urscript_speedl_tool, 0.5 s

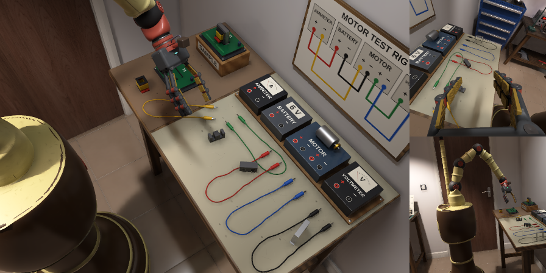R -32 804 669, 46 67 -58, -64 -21 -74, 83. Camera 1851, -1 83 56, 100 1 0

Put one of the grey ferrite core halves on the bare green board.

speedl(in_tool([-0.117, -0.144, 0.108, -0.23, -0.12, 0.57]), a=5)
rq_move(111)
